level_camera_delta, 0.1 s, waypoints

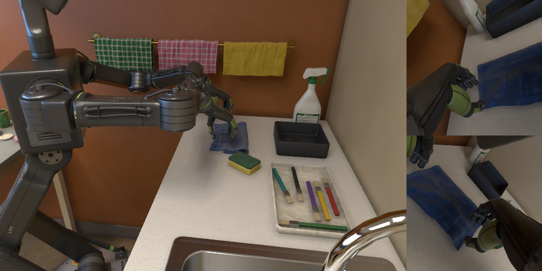R 68 511 996, 4 100 1, 98 -4 18, 38, tips 15 20 124, 21 74 126, 4 73 126, -13 74 121, -28 76 109. L 77 512 1181, 5 100 3, -96 6 -28, 38, tips 15 -20 124, 21 -73 126, 4 -74 125, -13 -75 122, -27 -76 109. Base. Camera 1483, 0 46 89, 100 0 0

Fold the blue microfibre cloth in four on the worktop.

R497511503500505499499t501500500i500499499m500501499r500500500l500500500 L499510503500496501501t500500500i500500500m500499500r500500500l500500500 B500500500
